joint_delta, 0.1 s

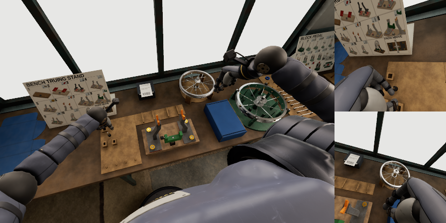R joints -37 62 39 131 61 -75 55, 380 -397 398, -2 33 -94, 88 -44 -17, 0, tips 10 45 122, 21 48 125, 6 44 68, -10 41 61, -21 40 55. L joints 48 15 -76 64 29 -67 85, 580 77 134, -19 -16 -97, -87 -42 24, 1, tips 15 -35 123, 16 -57 124, 6 -43 72, -10 -40 65, -21 -39 59. Torso joints 904. Base. Head -27 57. Camera 113 -32 852, 49 -25 -84, -45 -89 0

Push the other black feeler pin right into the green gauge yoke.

R490494574540473490409500t502501500i500499500m500500500r500500501l500499501 L496498445446399587506501t500504501i499494501m500500502r500500501l500500501 T499 B500500500 E501500
